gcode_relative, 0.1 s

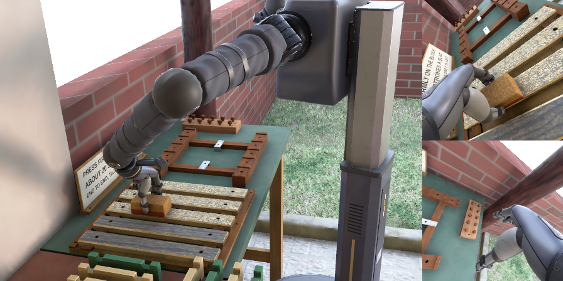R 407 -253 285, 0 0 -100, 100 0 0, 96, tips 15 -12 123, 21 106 124, 4 106 125, -13 107 122, -28 104 102. L 357 395 41, 0 0 -100, -28 96 0, 48, tips 16 -14 124, 24 -77 125, 7 -77 125, -10 -43 56, -22 -42 51. Base. Camera -423 1212 691, 52 -76 -39, -83 -55 -5

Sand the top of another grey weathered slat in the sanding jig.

T2 G91 G1 X34.0 Y9.1 Z0.2 A0.0 B0.0 C0.0 S32.4
